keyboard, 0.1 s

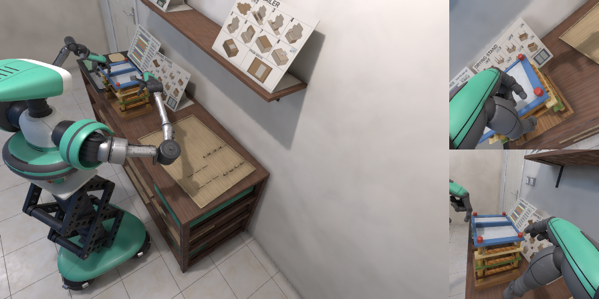R -359 798 1192, -53 76 36, 3 -41 91, 96, tips 15 -12 123, 21 106 124, 4 106 125, -13 107 122, -28 104 102. L -601 833 1312, 3 100 4, -80 5 -60, 20, tips 15 -22 124, 15 -71 125, 6 -43 74, -10 -40 66, -22 -39 59. Base. Camera 1191, 9 72 69, 99 -12 0

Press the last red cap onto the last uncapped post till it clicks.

-
